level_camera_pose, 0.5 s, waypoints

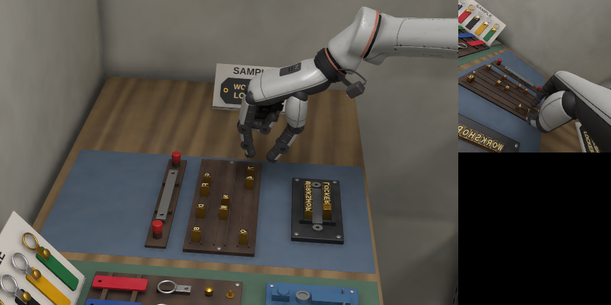R 80 724 1224, -17 99 1, -98 -17 11, 7, tips 22 46 176, 22 87 179, 9 63 103, -14 57 91, -31 57 81. Base. Camera 799, 1 51 86, 100 -3 0
R520681556483599501402483511007t500500500i500500500m500500500r500500500l500500500 B500500500

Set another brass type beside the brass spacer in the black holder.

R516685560482598502402482511007m500500502r500500502l501499502
